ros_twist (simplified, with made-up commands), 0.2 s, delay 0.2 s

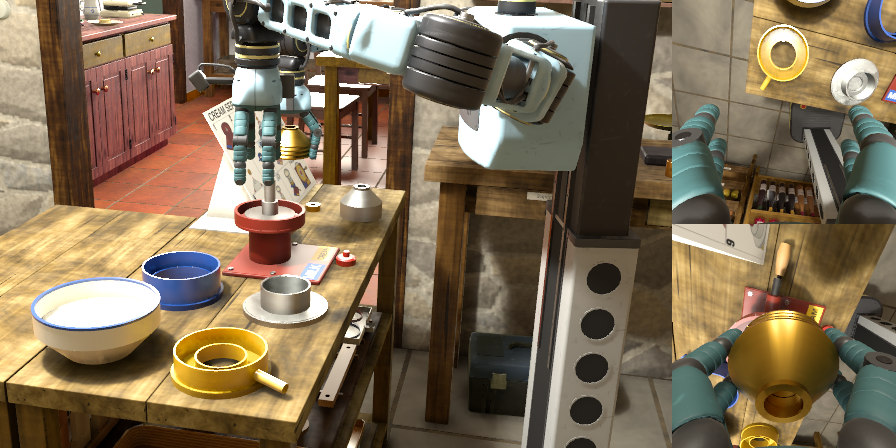R 431 -241 218, -1 -1 -100, -100 -4 1, 70, tips 19 -44 131, 19 43 132, -19 44 132, -19 -43 132. L 447 273 329, 0 0 -100, 0 -100 0, 112, tips 19 66 131, 19 -66 131, -19 -66 131, -19 66 131. Base. Camera 342 1397 631, 0 -94 -33, -100 0 2

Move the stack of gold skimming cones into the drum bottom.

right_twist: {linear: {x: 0.047, y: 0.076, z: -0.012}, angular: {x: 0.00, y: 0.00, z: 0.00}}
right_gripper: {position: 0.055}
right_thumb: {thumb_x: 0.000, thumb_y: 0.005, thumb_z: 0.000}
right_index: {index_x: 0.000, index_y: -0.005, index_z: 0.000}
right_middle: {middle_x: 0.000, middle_y: -0.005, middle_z: 0.000}
right_ring: {ring_x: 0.000, ring_y: 0.005, ring_z: 0.000}
left_twist: {linear: {x: 0.000, y: 0.000, z: 0.000}, angular: {x: 0.00, y: 0.00, z: 0.00}}
left_gripper: {position: 0.112}
left_thumb: {thumb_x: 0.000, thumb_y: 0.000, thumb_z: 0.000}
left_index: {index_x: 0.000, index_y: 0.000, index_z: 0.000}
left_middle: {middle_x: 0.000, middle_y: 0.000, middle_z: 0.000}
left_ring: {ring_x: 0.000, ring_y: 0.000, ring_z: 0.000}
cmd_vel: {linear: {x: 0.000, y: 0.000}, angular: {z: 0.00}}
